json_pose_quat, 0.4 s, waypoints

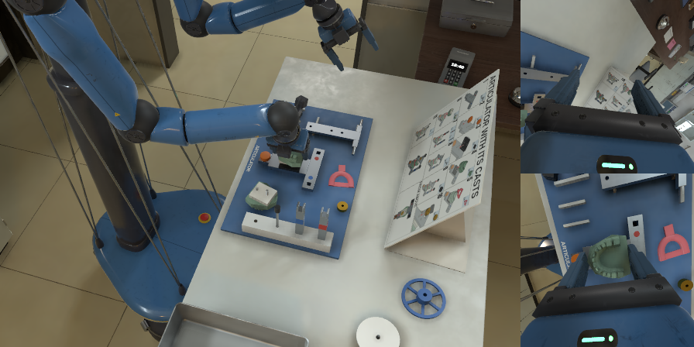R 459 48 74, -4 38 -92, 99 10 0, 71. L 540 322 203, 56 13 -82, 72 42 56, 94. Base. Camera 769 -832 1157, -26 56 -78, 92 39 -2
{"right": {"position": [0.459, 0.048, 0.074], "rotation": [0.146, -0.656, -0.728, -0.133], "gripper": 0.071}, "left": {"position": [0.540, 0.322, 0.203], "rotation": [0.214, 0.495, 0.815, 0.211], "gripper": 0.094}, "base": [0.000, 0.000, 0.000]}

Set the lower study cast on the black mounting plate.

{"right": {"position": [0.459, 0.048, 0.066], "rotation": [0.152, -0.656, -0.727, -0.133], "gripper": 0.061}}
